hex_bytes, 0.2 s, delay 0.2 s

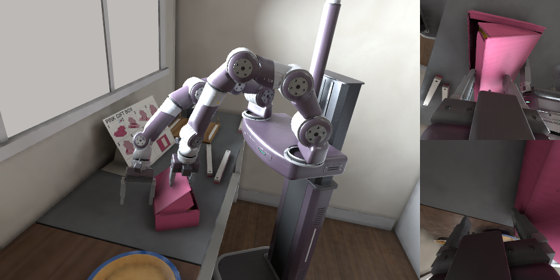R -228 658 806, -4 89 -45, 95 18 26, 93. L -70 596 853, -16 97 20, -96 -11 -25, 62. Base. Camera 1529, 3 44 90, 100 -7 0

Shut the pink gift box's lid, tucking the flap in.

8008008008008088160118227EE85B7FE7EA7FC3EC800800800
